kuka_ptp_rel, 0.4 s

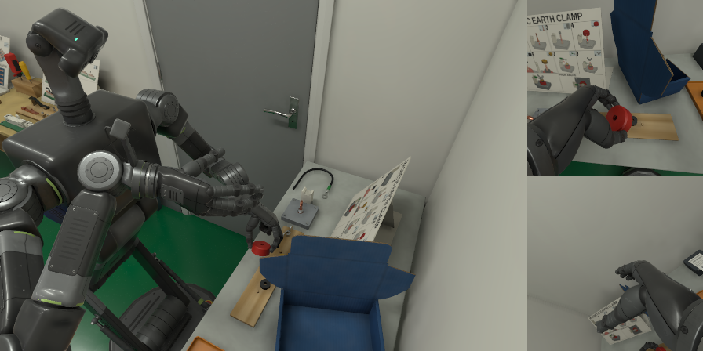R joints 79 36 -47 135 -141 82 -33, 424 -17 565, 40 90 -13, 90 -42 -14, 96, tips 15 -12 123, 21 106 124, 4 106 125, -13 107 122, -28 104 102. L joints 5 28 -22 131 15 -83 69, 390 141 141, 10 -46 -88, -93 -36 8, 47, tips 15 -15 124, 23 -78 125, 6 -78 125, -10 -43 56, -22 -42 51. Torso joints 386. Base. Camera 678 -413 962, -34 67 -66, 89 45 0

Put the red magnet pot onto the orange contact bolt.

R: PTP_REL {A1 0.07, A2 -0.05, A3 0.01, A4 -0.08, A5 0.06, A6 0.02, A7 -0.03}
L: PTP_REL {A1 -11.70, A2 13.34, A3 17.28, A4 0.16, A5 14.08, A6 20.42, A7 -7.72}
L: GRIP(33.0)
